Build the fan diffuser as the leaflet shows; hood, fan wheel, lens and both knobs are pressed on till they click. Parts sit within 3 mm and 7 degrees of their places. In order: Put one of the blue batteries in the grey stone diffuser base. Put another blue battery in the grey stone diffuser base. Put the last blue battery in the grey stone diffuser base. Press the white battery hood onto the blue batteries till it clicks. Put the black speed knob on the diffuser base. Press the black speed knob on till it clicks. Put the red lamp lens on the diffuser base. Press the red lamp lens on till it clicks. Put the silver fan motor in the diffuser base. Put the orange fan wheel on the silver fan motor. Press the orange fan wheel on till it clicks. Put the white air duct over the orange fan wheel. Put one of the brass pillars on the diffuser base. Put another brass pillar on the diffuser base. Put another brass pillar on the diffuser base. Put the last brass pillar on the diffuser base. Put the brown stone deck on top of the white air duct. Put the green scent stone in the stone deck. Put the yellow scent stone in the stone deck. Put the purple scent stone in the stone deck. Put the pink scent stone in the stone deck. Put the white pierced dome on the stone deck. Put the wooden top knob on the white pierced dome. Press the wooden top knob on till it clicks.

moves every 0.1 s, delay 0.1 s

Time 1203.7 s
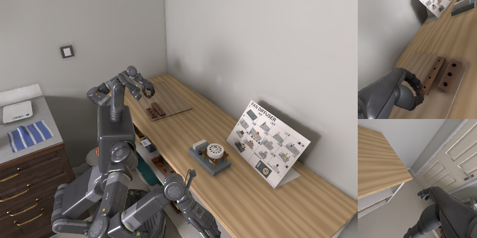C537 R518714367500600500587500451096t515488623i521606624m504606625r487607622l472604602e434708360 L440733636500600501400500502013t515468624i524441626m506438626r490458556l478458551e352715611

L538492448499512500500e522489518
L537493449499512500500e528486520
L538493449500512499500
L537493450500511500500
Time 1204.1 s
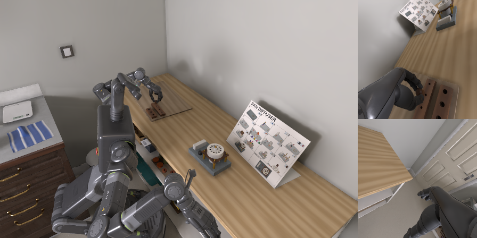C537 R518714367500600500587500451096t515488623i521606624m504606625r487607622l472604602e433707360 L456730614500600500402500520013t515468624i524441626m506438626r490458556l478458551e362711619

L537492449499511500500
L538493448499512500500
L537493449499512499500
L537493450499511499500
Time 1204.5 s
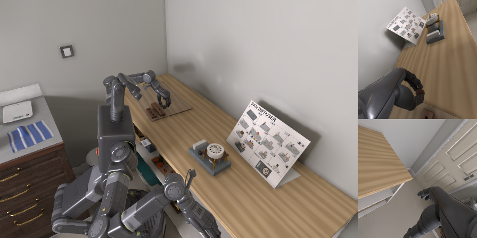C537 R518714367500600500587500451096t515488623i521606624m504606625r487607622l472604602e433708360 L472727592499600500407499537013t515468624i524441626m506438626r490458556l478458551e381701627

L537493449500511499500e561475506
L537492449500512500500e563474500
L536492449500512500500e564475494
L536493449499511499500e564479487
